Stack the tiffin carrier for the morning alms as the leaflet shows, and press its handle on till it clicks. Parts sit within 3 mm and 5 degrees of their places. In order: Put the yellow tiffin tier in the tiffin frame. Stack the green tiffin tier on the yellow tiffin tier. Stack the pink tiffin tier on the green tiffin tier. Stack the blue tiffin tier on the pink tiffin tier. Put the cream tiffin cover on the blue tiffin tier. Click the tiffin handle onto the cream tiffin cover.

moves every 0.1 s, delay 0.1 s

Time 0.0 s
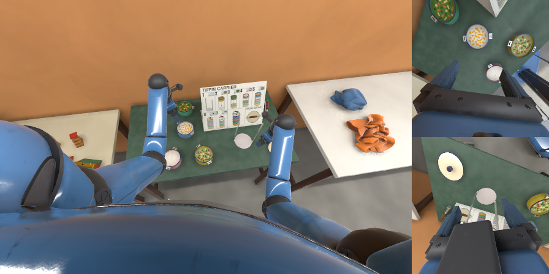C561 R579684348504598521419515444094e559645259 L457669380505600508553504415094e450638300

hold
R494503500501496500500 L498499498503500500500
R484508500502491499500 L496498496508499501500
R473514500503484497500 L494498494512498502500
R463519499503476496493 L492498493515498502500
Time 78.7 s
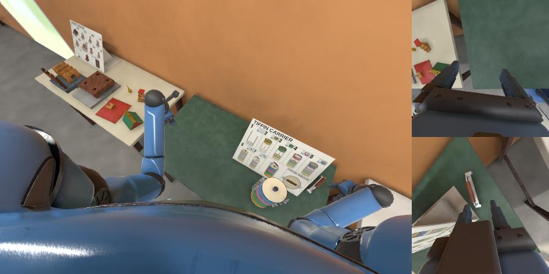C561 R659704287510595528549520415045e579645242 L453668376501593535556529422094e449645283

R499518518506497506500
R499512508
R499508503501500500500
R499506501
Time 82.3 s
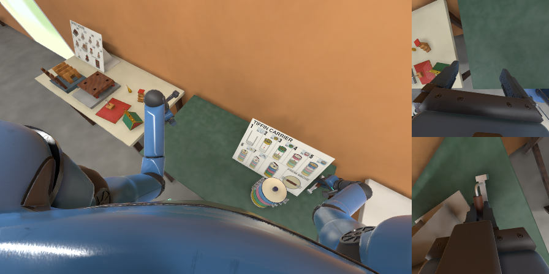C561 R659725300497593537553533422017e595637250 L453668376501593535556529422094e449645283

R503455479500511500500
R501451471500517500500
R498452469500521500500
R487453476500525500500
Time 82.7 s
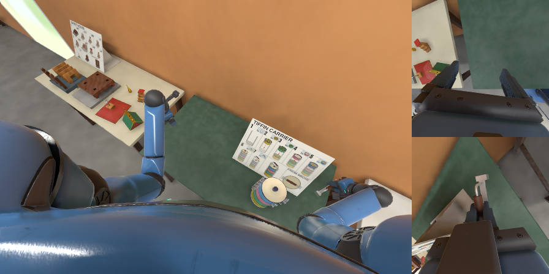C561 R660703288507593537533533411017e580645242 L453668376501593536556529422094e449645283

R476454486500528501500
R465459497500528501500
R458463505500528500500
R454467510500527500500
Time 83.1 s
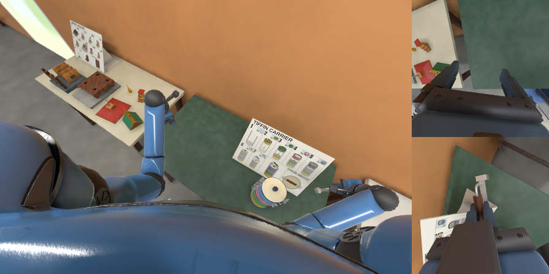C561 R645684286522593531493533406017e561649237 L453668376501593535556529422094e449645283

R452471511500525500500
R450476510500524501500
R448480509501524501500
R446483508501523500500
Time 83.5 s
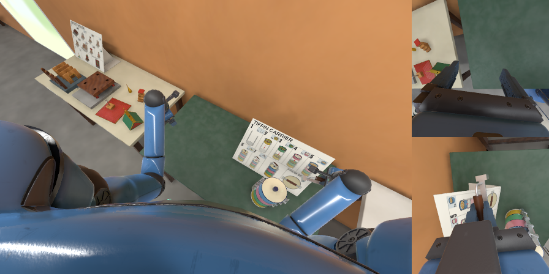C561 R624673291531593521459533415017e549649230 L453668376501593535556529422094e449645283

R445486507500521500500
R449490506500519501500
R455493505500517501500
R467496503500512501500
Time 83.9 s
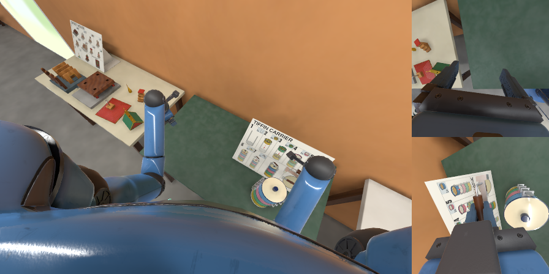C561 R602668294537592511436533431017e548649223 L453668376501593536556529422094e449645283

R478498502500508501500
R487499501500505501500
R492499501500503500500
R495500500
